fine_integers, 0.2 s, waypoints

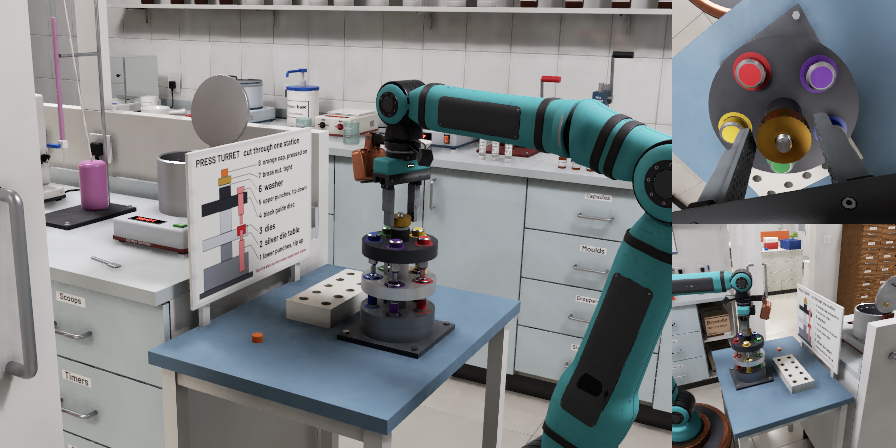R 432 -16 1046, 0 0 -100, 14 99 0, 51. Camera -548 1196 1442, 67 -70 -26, -72 -69 1
43222,-1573,104612,-2192,-31306,-1,5110

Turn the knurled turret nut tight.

43261,-1641,104614,7587,-30443,11,5110
